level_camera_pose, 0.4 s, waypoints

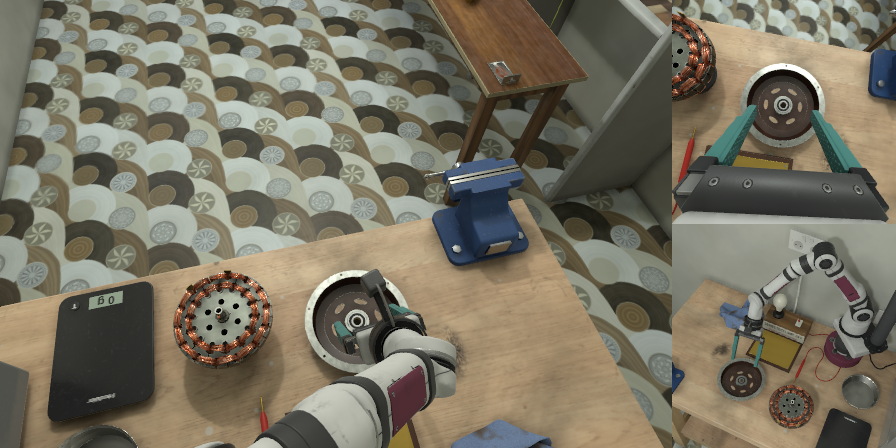R 46 645 219, -17 85 49, 95 0 32, 80. Camera 1643, 0 85 52, 100 0 0
R512661305483585549595500532080

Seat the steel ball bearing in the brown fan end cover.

done
